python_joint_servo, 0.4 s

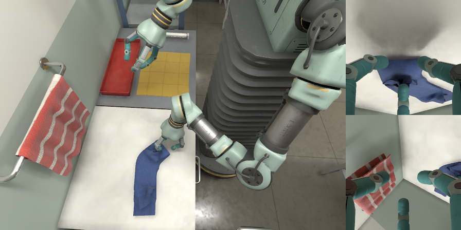R joints 105 9 -117 117 -155 68 140, 507 79 1100, 58 34 -74, -77 54 -34, 47, tips 0 -31 147, 27 16 147, -27 16 147. L joints 15 35 -42 114 57 -120 64, 407 265 823, 26 21 -94, -91 39 -17, 48, tips 0 31 146, 28 -16 146, -28 -16 146. Torso joints 501. Base. Camera 371 530 1556, 1 -48 -88, -100 -1 -1
right.servo_j([1.841, 0.158, -2.049, 2.049, -2.708, 1.191, 2.439])
right.gripper.move(0.047)
right.move_thumb(0.000, -0.031, 0.147)
right.move_index(0.027, 0.016, 0.147)
right.move_middle(-0.027, 0.016, 0.147)
left.servo_j([0.255, 0.607, -0.730, 1.981, 0.986, -2.087, 1.113])
left.gripper.move(0.048)
left.move_thumb(0.000, 0.031, 0.146)
left.move_index(0.028, -0.016, 0.146)
left.move_middle(-0.028, -0.016, 0.146)
torso.move(0.501)
base.move(0.000, 0.000, 0.000)

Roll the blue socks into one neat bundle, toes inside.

right.gripper.move(0.046)
right.move_index(0.027, 0.015, 0.147)
right.move_middle(-0.028, 0.015, 0.147)
left.servo_j([0.253, 0.594, -0.745, 1.882, 0.896, -1.966, 1.066])
left.gripper.move(0.034)
left.move_thumb(0.000, 0.023, 0.146)
left.move_index(0.022, -0.013, 0.146)
left.move_middle(-0.022, -0.013, 0.146)
